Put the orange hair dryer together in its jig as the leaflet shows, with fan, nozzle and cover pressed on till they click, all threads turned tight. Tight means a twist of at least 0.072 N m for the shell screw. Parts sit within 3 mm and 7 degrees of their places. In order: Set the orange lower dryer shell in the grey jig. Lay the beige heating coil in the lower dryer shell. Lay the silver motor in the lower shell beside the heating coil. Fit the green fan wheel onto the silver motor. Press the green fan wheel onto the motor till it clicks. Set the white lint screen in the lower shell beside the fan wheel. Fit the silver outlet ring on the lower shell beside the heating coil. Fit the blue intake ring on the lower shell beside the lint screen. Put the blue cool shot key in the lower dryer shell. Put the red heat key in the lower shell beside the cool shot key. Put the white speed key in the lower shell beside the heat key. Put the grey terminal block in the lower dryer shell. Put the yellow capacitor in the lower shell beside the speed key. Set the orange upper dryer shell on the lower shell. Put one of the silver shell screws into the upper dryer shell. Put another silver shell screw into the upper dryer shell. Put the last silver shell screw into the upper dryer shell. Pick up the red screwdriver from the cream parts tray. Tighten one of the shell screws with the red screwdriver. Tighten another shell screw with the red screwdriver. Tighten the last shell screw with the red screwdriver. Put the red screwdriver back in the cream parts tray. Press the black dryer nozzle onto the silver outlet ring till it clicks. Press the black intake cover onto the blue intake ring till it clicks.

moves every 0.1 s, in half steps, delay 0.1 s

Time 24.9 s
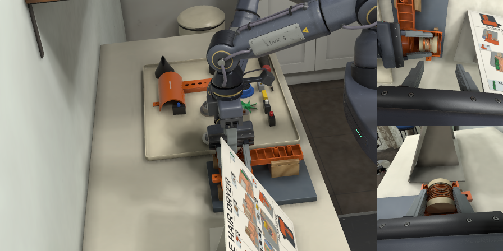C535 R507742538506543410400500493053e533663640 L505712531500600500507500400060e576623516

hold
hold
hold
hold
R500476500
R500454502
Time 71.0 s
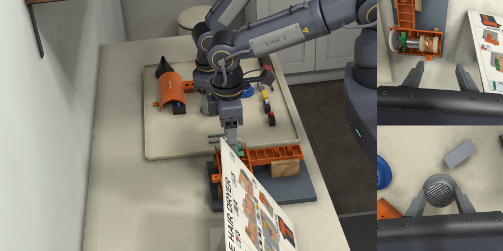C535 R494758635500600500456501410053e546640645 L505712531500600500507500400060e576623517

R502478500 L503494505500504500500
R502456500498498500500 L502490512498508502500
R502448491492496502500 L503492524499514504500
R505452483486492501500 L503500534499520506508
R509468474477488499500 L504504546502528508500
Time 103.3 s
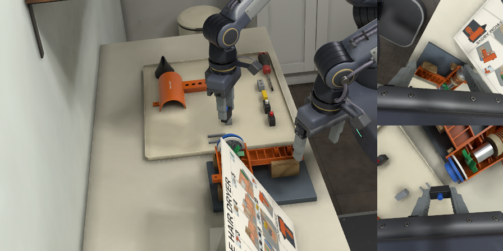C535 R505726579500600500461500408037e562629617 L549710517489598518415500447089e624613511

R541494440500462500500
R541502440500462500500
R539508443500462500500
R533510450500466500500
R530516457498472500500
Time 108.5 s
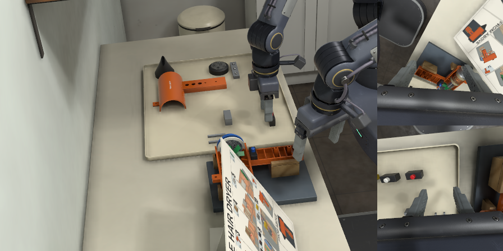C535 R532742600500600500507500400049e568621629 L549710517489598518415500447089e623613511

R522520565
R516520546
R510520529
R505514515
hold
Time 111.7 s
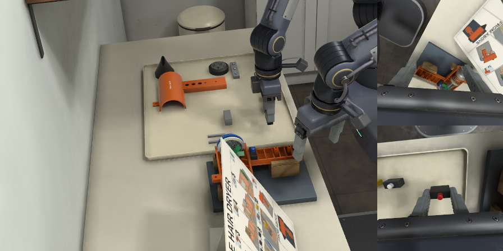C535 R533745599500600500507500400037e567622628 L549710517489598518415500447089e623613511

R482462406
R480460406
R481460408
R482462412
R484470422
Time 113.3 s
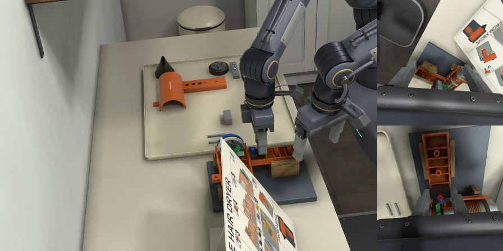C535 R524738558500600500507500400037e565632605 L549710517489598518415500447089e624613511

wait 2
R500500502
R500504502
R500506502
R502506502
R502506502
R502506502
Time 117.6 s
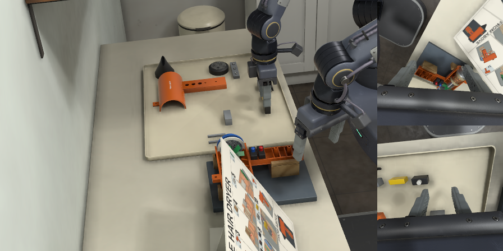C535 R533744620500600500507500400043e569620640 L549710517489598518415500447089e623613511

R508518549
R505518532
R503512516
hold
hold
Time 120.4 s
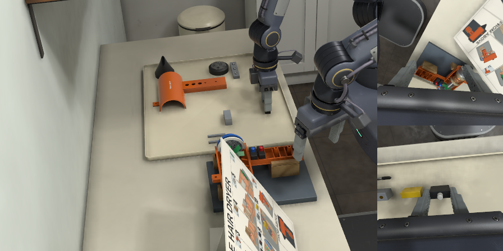C535 R534756629500600500507500400037e561625643 L549710517489598518415500447089e624613511

R502500502
hold
R502496500
R502480498
R500462492
R499458476
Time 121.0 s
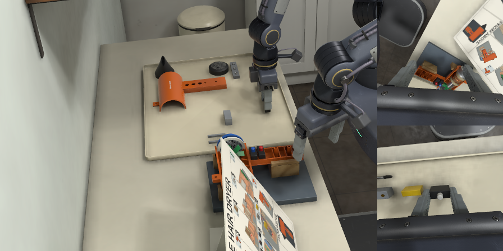C535 R534753629500600500507500400037e562624643 L549710517489598518415500447089e623613511

R498462460
R498468439
R497472425
R494472413
R495472407
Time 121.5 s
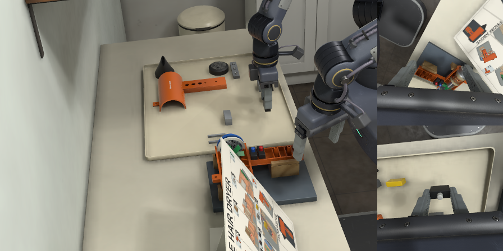C535 R533744614500600501507500400037e568620638 L549710517489598517415500447089e623613511

R494470401
R494470401
R494472405
R494472403
R494470401
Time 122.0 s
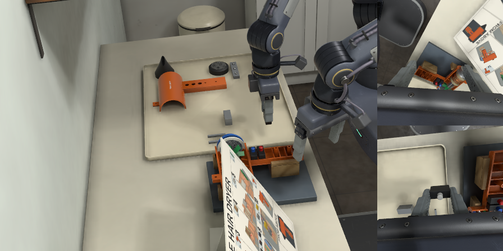C535 R531737588500600501507501400037e570621626 L549710517489598517415500447089e623613511

R494470405
R494472411
R495476417
R497488437
R499500455
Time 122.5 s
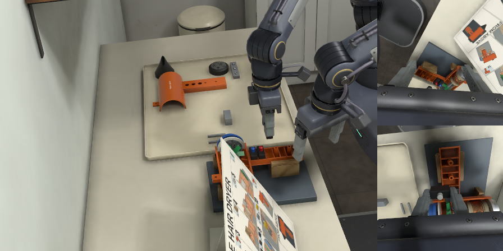C535 R529730563501600501507501400037e570625612 L549710517489598518415500447089e624613511

R499516476
R500532490
R500538500
R500534502
R501520504
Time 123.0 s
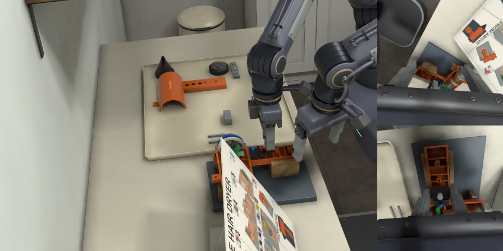C535 R529737558501600500507500400037e568629606 L549710517489598518415500447089e624613511

R503506504
hold
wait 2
R500502500
R500506502
R502508502
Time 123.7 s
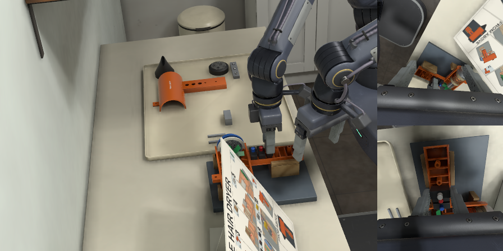C535 R529739559500600500507500400037e567630605 L549710517489598518415500447089e624613511

R502506502
R502506502
R502506502
R502498502
hold
hold
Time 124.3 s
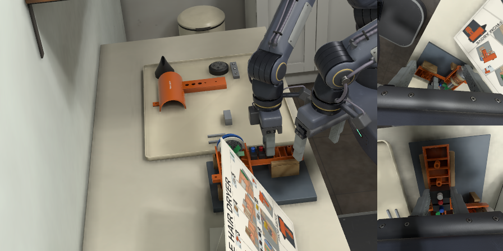C535 R529740558500600500507500400037e567631605 L550710517489598518415500447089e623613511

hold
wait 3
R502500502
R502502502
R502504502
R500506502
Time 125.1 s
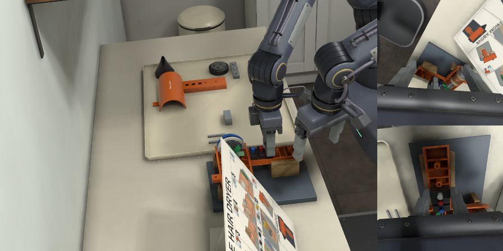C535 R529740558500600500507500400037e566631605 L549710517489598518415500447089e624613511

R500506502
R500506502
R502506502
R502508502
hold
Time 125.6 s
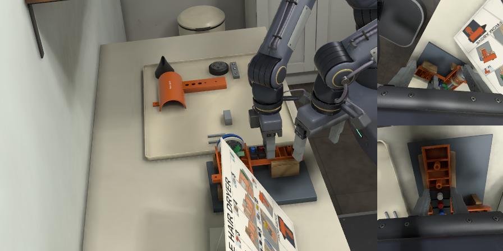C535 R529743558500600500507500400037e566632604 L549710517489598518415500447089e624613511

hold
hold
hold
R501500504
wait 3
R502500502500500500510
R502500502500500500509
hold
hold
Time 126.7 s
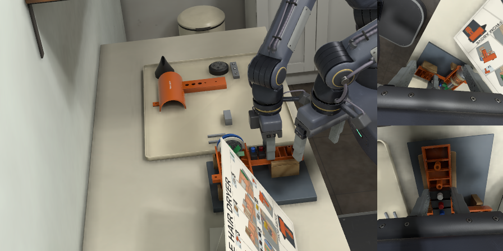C535 R529743559500600500507500400046e566632604 L549710517489598518415500447089e623613511

hold
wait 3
R502478502
R501458506
R501450516
R502456530
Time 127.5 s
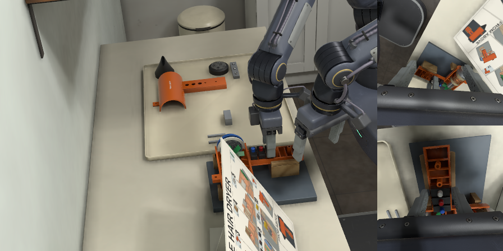C535 R529739559500600500507500400046e567630605 L549710517489598518415500447089e624613511

R504472546
R505490562
R505504581
R504512595500500500503
R505516603
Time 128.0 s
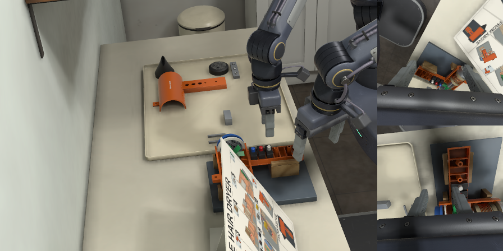C535 R529734572500600500507500400046e569624616 L549710517489598518415500447089e623613511

R506516605
R506516605
R506518607
R505518603
R505518603
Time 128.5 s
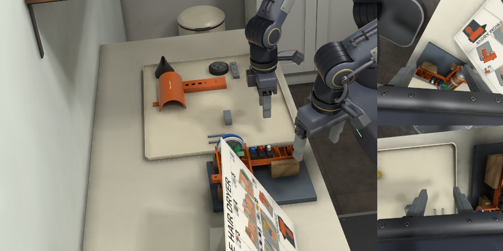C535 R530738600500600500507500400049e570620631 L549710517489598518415500447089e623613511

R505518603
R505516603
R506518605
R506518605
R507518603
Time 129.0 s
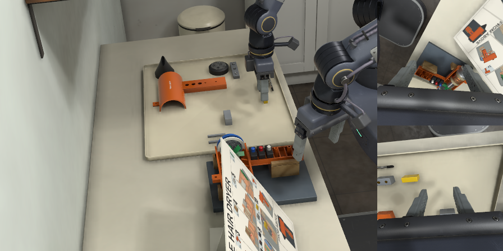C535 R531744628500600500507500400049e570619646 L549710517489598518415500447089e623613511

R507516601
R506516599
R503514585
R504512567
R504506546
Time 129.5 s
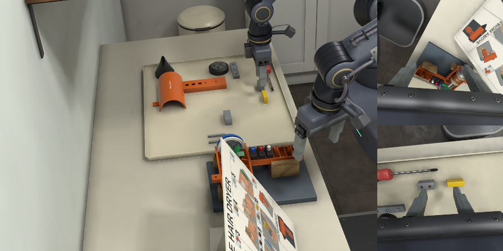C535 R533748653501600500507500400049e570621660 L549710517489598518415500447089e623613511

R501502524
hold
hold
hold
hold
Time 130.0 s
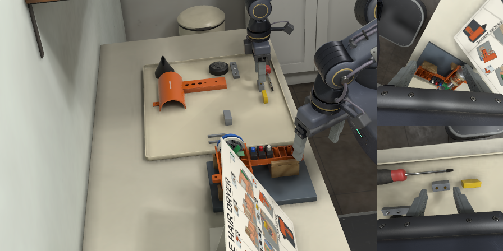C535 R533749660501600500507500400049e570622663 L549710517489598517415500447089e623613511

hold
hold
R502498498
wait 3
R502514500
R502530500498500500500
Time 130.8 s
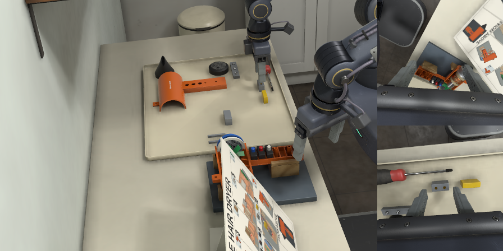C535 R533749659500600500507500400049e570622662 L549710517489598517415500447089e623613511

R502534502
R502526502
R502514500
hold
hold
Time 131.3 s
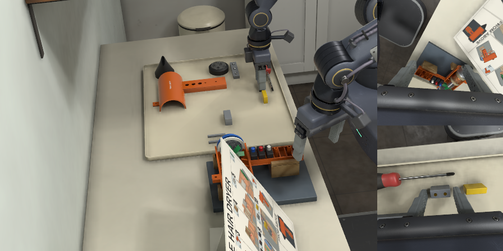C535 R533756659501600499507499400049e565626663 L549710517489598517415500447089e623613511

R502500500500500502484
hold
hold
hold
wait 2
R502476500500500500495
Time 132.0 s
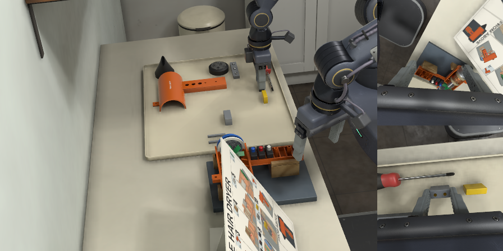C535 R533756659500600500507500400037e565626662 L549710517489598517415500447089e623613511

R502456498
R503450485
R506456468
R508468449
R510478430
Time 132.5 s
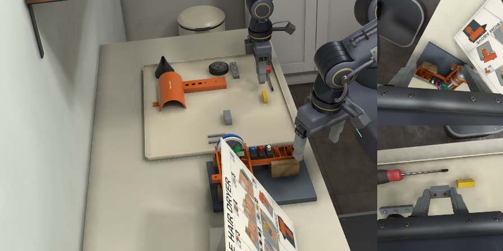C535 R533747656500600500507500400037e572621661 L550710517489598517415500447089e623613511

R513482414
R516482401
R517482394
R516482392
R517482394
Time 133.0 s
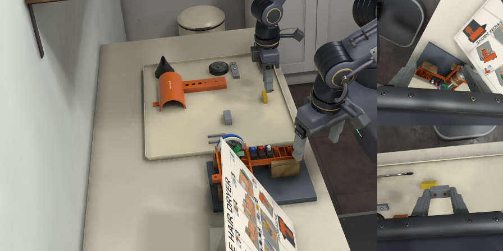C535 R536742633500600500507500400037e575617650 L549710517489598517415500447089e623613511

R514482393
R515482395
R515482397
R517482394
R515482395
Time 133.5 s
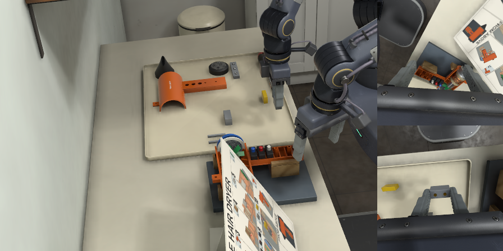C535 R540737604500600500507500400037e576616635 L549710517489598517415500447089e623613511

R515482395
R516482399
R516482399
R516484401
R513490418
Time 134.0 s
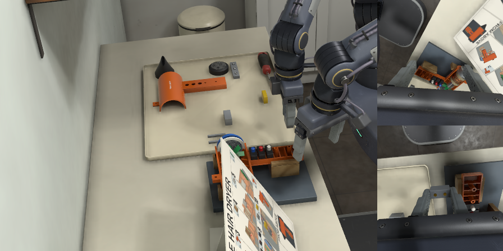C535 R544733576500600500507500400037e577618620 L549710517489598517415500447089e623613511

R511496434
R506510458
R504524479
R502532491
R502532500
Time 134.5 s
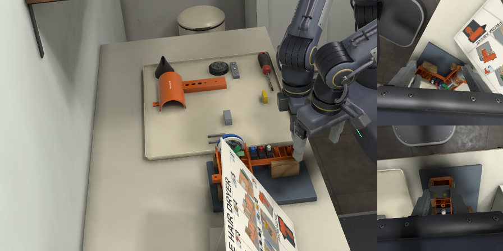C535 R546734560500600500507500400037e577622609 L549710517489598518415500447089e623613511

R503520504
R500506502
R500500502
hold
hold
hold
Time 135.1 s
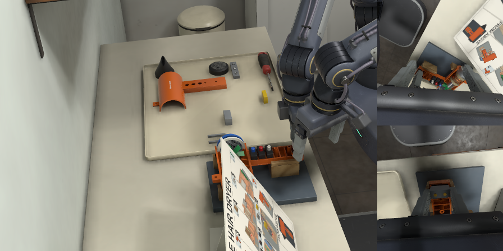C535 R546739560500600500507500400037e575624606 L549710517489598518415500447089e623613511

hold
R501498504
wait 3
R502500502
R502504502
R502506502
R500506502
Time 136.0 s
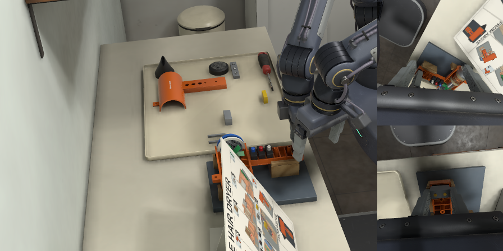C535 R546739560500600500507500400037e575624606 L549710517489598518415500447089e623613511

R500506502
R502498502
hold
hold
hold
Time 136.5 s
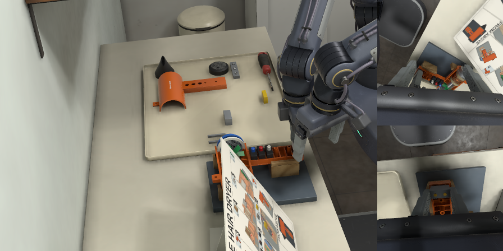C535 R546740560500600500507500400037e575625606 L549710517489598518415500447089e623613511

R500498502
hold
hold
R502502502
hold
R502504502
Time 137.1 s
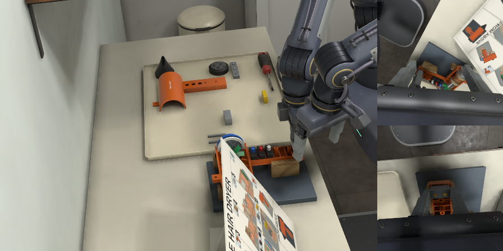C535 R546740560500600500507500400037e575625606 L549710517489598518415500447089e623613511

R500504500
R500504502
R500504502
R502506502
R502508502
